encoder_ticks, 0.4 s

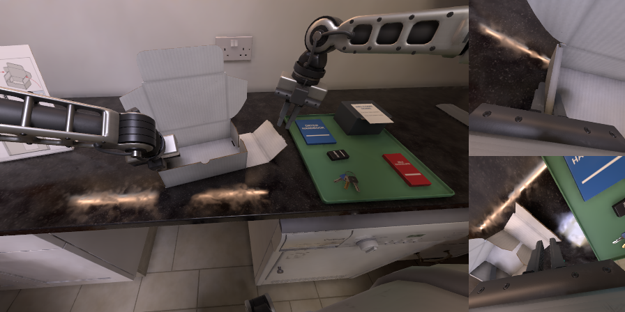R joints 117 53 -121 93 -66 74 -114, 474 -267 107, 3 19 -98, -54 -82 -17, 13. L joints 108 22 -126 106 -118 58 -81, 507 87 22, 53 2 -85, 5 -100 0, 9. Torso joints 419. Base. Head -15 46. Camera 114 -22 394, 67 -18 -72, -26 -96 0
3379,2656,675,3112,1292,2886,749,13,3272,2295,618,3254,707,2706,1130,9,419,0,0,2048,1874,2570

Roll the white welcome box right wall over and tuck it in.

3255,2685,708,2978,1346,2874,286,20,3249,2290,604,3240,674,2695,1146,9,418,0,0,2048,1875,2569
